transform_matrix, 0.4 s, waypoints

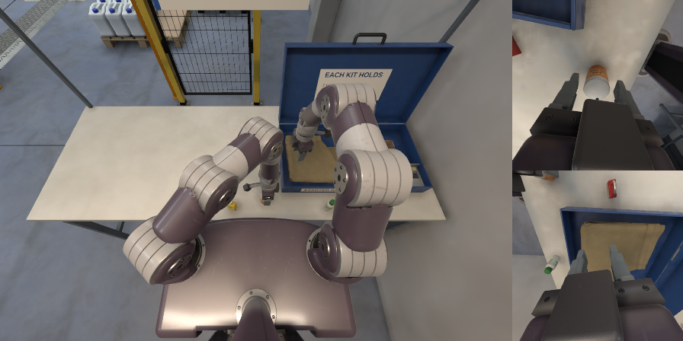R 485 -184 1001, -1 0 -100, 97 23 -1, 44. L 345 -51 861, 0 0 -100, -100 1 0, 67. Base. Head 0 62. Camera 8 -2 1749, 47 0 -88, 0 -100 0
right matrix: -0.228 0.974 -0.007 0.485 0.974 0.228 0.000 -0.184 0.001 -0.007 -1.000 1.001; gripper: 0.044
left matrix: -0.013 -1.000 0.002 0.345 -1.000 0.013 -0.002 -0.051 0.002 -0.002 -1.000 0.861; gripper: 0.067
base: 0.000 0.000 0.000
head: -0.001 1.084

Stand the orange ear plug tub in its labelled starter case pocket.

left matrix: -0.013 -1.000 0.005 0.345 -1.000 0.013 -0.004 -0.050 0.004 -0.005 -1.000 0.853
